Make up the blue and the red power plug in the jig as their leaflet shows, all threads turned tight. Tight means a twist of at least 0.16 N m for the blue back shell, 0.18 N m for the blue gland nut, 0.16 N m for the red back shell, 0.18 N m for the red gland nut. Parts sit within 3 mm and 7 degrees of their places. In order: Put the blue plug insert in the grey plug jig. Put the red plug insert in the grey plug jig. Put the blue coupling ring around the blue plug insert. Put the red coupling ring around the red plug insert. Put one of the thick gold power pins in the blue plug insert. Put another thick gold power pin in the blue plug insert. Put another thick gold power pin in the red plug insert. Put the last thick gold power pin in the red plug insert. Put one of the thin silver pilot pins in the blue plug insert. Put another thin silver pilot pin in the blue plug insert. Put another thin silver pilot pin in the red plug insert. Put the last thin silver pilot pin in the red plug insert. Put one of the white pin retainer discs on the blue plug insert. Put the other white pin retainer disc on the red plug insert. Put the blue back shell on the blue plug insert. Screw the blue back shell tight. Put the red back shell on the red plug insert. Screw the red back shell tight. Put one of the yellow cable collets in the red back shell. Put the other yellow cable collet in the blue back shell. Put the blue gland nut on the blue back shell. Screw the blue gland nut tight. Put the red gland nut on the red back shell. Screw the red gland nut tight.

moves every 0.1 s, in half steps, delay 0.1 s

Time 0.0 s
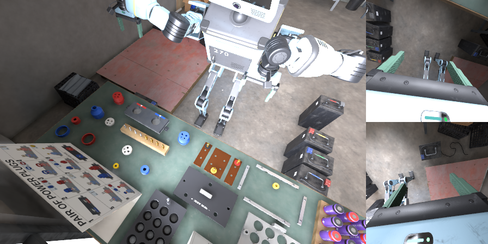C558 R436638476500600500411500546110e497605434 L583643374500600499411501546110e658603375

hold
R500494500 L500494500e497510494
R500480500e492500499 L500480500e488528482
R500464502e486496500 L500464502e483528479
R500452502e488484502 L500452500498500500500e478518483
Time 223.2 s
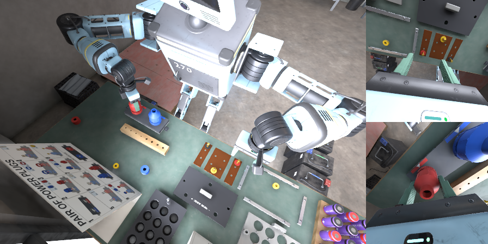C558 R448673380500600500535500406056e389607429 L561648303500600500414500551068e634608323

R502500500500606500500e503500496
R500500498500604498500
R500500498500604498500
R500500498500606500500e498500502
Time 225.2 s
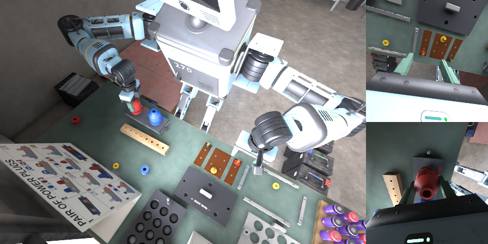C558 R448673380500600500533500594056e389610429 L561648303500600500414500551068e634608323

hold
hold
R500500500500500500510
R500500500500500500509
hold
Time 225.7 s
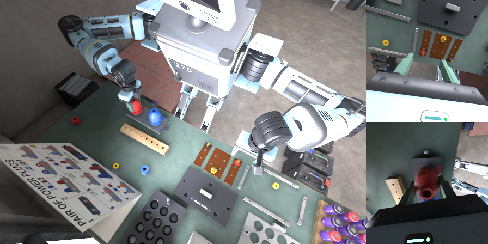C558 R448673380500600500535500594064e389610429 L561648303500600500414500551068e634608323

hold
R500500500500484500500
R500500500500444500500e500494500
R500500500500410500500
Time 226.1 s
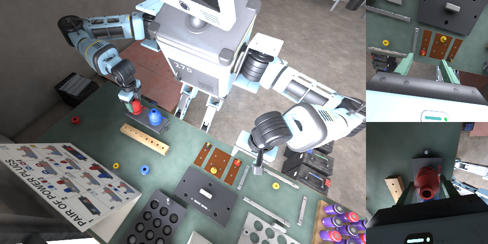C558 R448673380500600500526500597065e389609429 L561648303500600500414500551068e634608323

R500500500500396500500
R500500500500396500500e500498498
R500500500500396500500
R500500500500396500500
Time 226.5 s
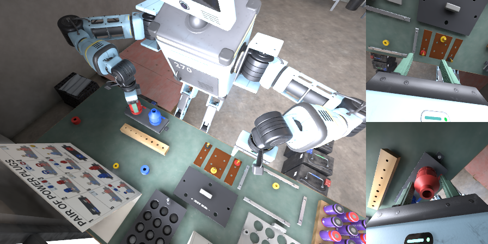C558 R448673380500600500443500582065e389609429 L561648303500600500414500551068e634608323

R500500498498396500500e500494502
R500500500500394500500
R500500500500394500500
R500502500500396500500
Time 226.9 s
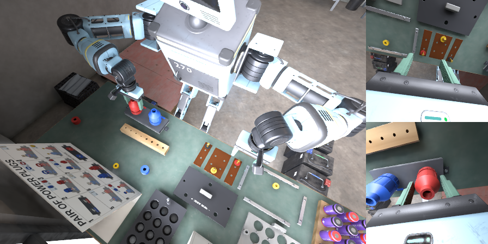C558 R448673380500600500404500527065e389609429 L561648303500600500414500551068e634608323

R500500500500396500500e498494502
R500498500500396500500
R500498500500396500500
R500500500500396500500e500496500
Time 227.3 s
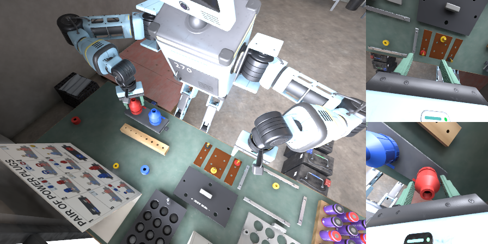C558 R448673380500600500413500451065e389608429 L561648303500600500414500551068e634608323

R500502500500396500500
R500500500500396500500
R500500500500396500500e498498502
R500500500498396500500
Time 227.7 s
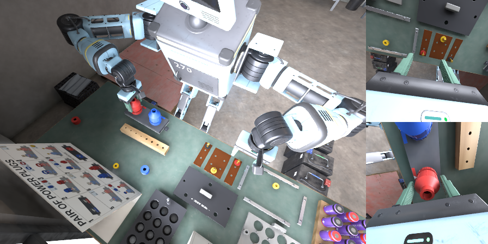C558 R448673380500600500472500404065e389608429 L561648303500600500414500551068e634608323

R500500500498394500500
R500500500500394500500e498494502
R500500500500396500500
R500500500500396500500
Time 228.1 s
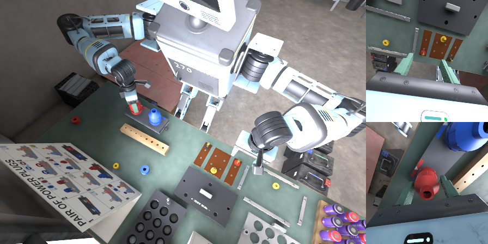C558 R448673380500600500549500413065e389607429 L561648303500600500414500551068e634608323

R500500500500396500500e498498502
R500500500498396500500
R500500500498396500500
R500500500500396500500e503496496
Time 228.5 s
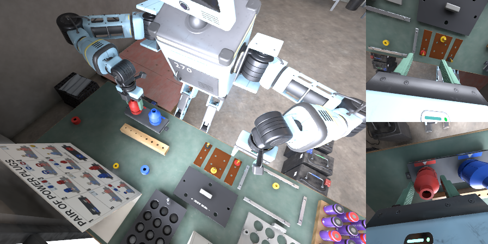C558 R448673380500600500596500473065e389608429 L561648303500600500414500551068e634608323

R500500500500396500500
R500500500500412500500
R500500500500452500500
hold
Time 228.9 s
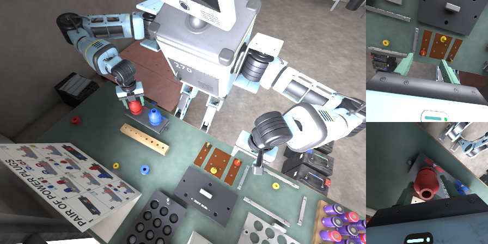C558 R448673380500600500591500541065e389607429 L561648303500600500414500551068e634608323

hold
R500500500500500500488
hold
hold
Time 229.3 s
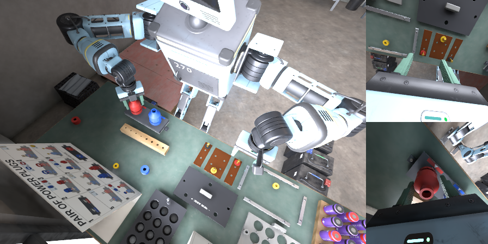C558 R448673380500600500591500541056e389607429 L561648303500600500414500551068e634608323

hold
R500500500500518500496
R500500500500558500500e500496500
R500500500500592500500
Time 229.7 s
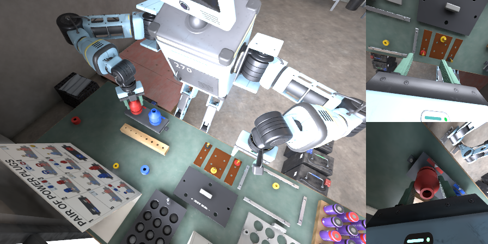C558 R448673380500600500597500523056e389607429 L561648303500600500414500551068e634608323

R502500500500606500500
R502500500500608500500e500500500
R502500500500608500500
R502500500500608500500
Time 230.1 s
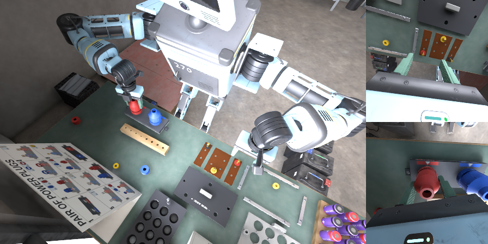C558 R448673380500600500589500455056e389607429 L561648303500600500414500551068e634608323

R502500500500608498500e500500502
R500500500500610498500
R500500500502610500500
R502500500502608500500e501502496
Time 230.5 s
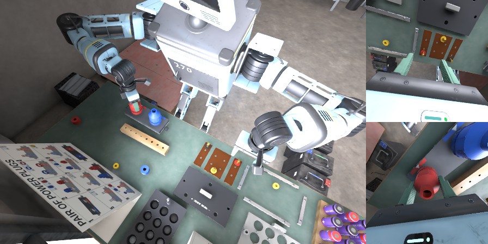C558 R448673380500600500528500404056e389608429 L561648303500600500414500551068e634608323

R502500498500608500500
R502500498500608498500e497500504
R500500500500608498500
R500500500500608500500
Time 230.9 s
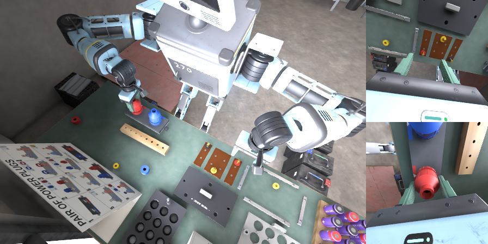C558 R448673380500600500450500414056e389608429 L561648303500600500414500551068e634608323

R500500498500608500500e500500500
R500500498500608500500
R500502498500610500500
R500500500500610500500e500500500
